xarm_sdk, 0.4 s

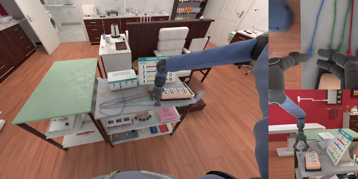R 674 -194 41, 0 1 -100, 99 14 0, 19, tips 0 -21 158, 15 20 160, -15 20 160. Base. Camera 138 -8 746, 70 -1 -71, -2 -100 0
arm.set_servo_cartesian([674.1, -193.7, 40.7, 179.9, -0.4, 98.2])
arm.set_gripper_position(104)
arm.move_thumb(0.0, -21.3, 158.3)
arm.move_index(15.2, 19.8, 160.5)
arm.move_middle(-15.2, 19.8, 160.3)
base.move(0.0, 0.0, 0.0)

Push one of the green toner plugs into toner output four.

arm.set_servo_cartesian([724.9, -192.3, 77.4, 180.1, -0.2, 99.2])
arm.move_thumb(0.0, -21.3, 158.8)
arm.move_index(15.2, 20.0, 160.5)
arm.move_middle(-15.2, 19.5, 159.5)
